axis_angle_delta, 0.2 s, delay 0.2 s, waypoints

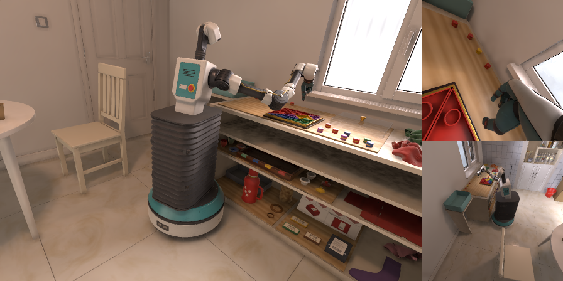R 535 -589 923, 5 -12 -99, 98 22 2, 24, tips 15 19 125, 15 74 125, 6 44 74, -10 40 66, -21 39 60. Base. Camera -1127 -733 1215, 82 41 -40, 48 -88 7

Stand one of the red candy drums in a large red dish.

position: 3.0 1.2 -0.1; gripper: 2.4; thumb: 0.0 0.0 0.0; index: 0.0 0.0 0.0; middle: 0.0 0.0 0.0; ring: 0.0 0.0 0.0; little: 0.0 0.0 0.0
base: 0.0 0.0 0.0
